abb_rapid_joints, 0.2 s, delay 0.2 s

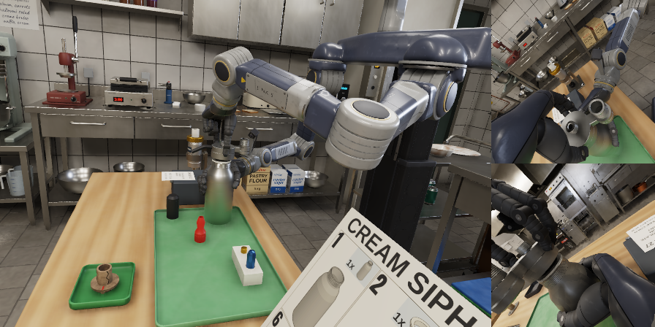R joints 89 23 -122 101 35 -6 69, 477 5 956, 27 95 -17, 96 -28 0, 65, tips 15 10 124, 21 91 126, 4 89 125, -12 92 121, -27 94 107. L joints 25 79 -73 83 98 -75 -36, 474 -7 1055, 0 0 -100, 2 100 0, 53, tips 15 -12 124, 24 -80 125, 6 -80 125, -10 -42 56, -22 -42 51. Torso joints 622. Base. Camera 664 758 1266, -30 -90 -30, -95 29 9
T_ROB_R: MoveAbsJ [88.7,23.4,-122.2,100.7,34.6,-6.0,69.0], vmax, fine, tool0;
T_ROB_R: g_MoveTo 65.4;
T_ROB_R: Set_thumb [15.1,9.6,124.3];
T_ROB_R: Set_index [20.9,91.2,126.1];
T_ROB_R: Set_middle [4.1,88.7,125.1];
T_ROB_R: Set_ring [-12.5,91.7,121.1];
T_ROB_R: Set_little [-27.1,94.3,107.3];
T_ROB_L: MoveAbsJ [25.1,79.1,-73.0,83.3,98.4,-75.1,-36.4], vmax, fine, tool0;
T_ROB_L: g_MoveTo 53.4;
T_ROB_L: Set_thumb [14.9,-11.7,124.5];
T_ROB_L: Set_index [23.7,-80.3,125.4];
T_ROB_L: Set_middle [5.9,-79.9,125.3];
T_ROB_L: Set_ring [-10.1,-42.4,56.2];
T_ROB_L: Set_little [-21.7,-41.6,51.1];
Set_torso [622.3];
Set_base [0.0,0.0,0.0];

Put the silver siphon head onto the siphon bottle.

T_ROB_R: MoveAbsJ [88.6,23.6,-122.2,100.7,34.7,-5.8,69.0], vmax, fine, tool0;
T_ROB_R: g_MoveTo 50.5;
T_ROB_R: Set_thumb [13.5,35.7,120.5];
T_ROB_R: Set_index [21.5,82.2,127.0];
T_ROB_R: Set_middle [4.2,81.9,124.5];
T_ROB_R: Set_ring [-12.3,86.0,121.3];
T_ROB_R: Set_little [-27.3,94.0,108.0];
T_ROB_L: MoveAbsJ [25.1,79.1,-73.0,83.3,98.4,-75.1,-36.3], vmax, fine, tool0;
T_ROB_L: g_MoveTo 38.5;
T_ROB_L: Set_thumb [17.2,-44.4,117.3];
T_ROB_L: Set_index [22.7,-62.8,122.4];
T_ROB_L: Set_middle [5.4,-63.6,121.2];
T_ROB_L: Set_ring [-10.5,-41.9,56.7];
T_ROB_L: Set_little [-21.1,-40.7,51.8];
